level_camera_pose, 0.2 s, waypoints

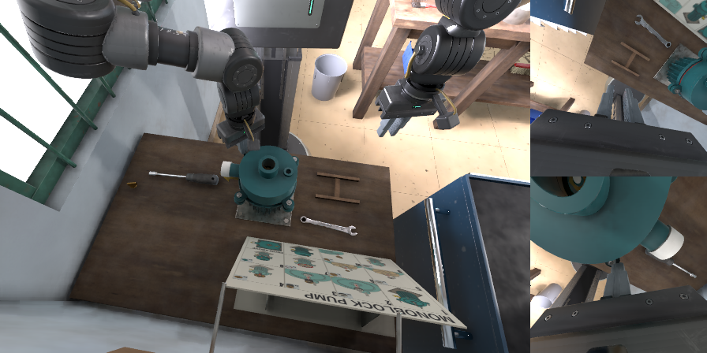R -53 598 385, -2 100 -1, -81 -2 -58, 0. L 293 476 360, 0 100 0, -99 0 -12, 18. Base. Camera 758, 1 89 45, 100 -1 0
R487649346498600499419498442000 L573619340500600500401500488018 B500500500

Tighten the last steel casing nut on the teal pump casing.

R492649348500600500419500441000 L574619340500600500401500488018
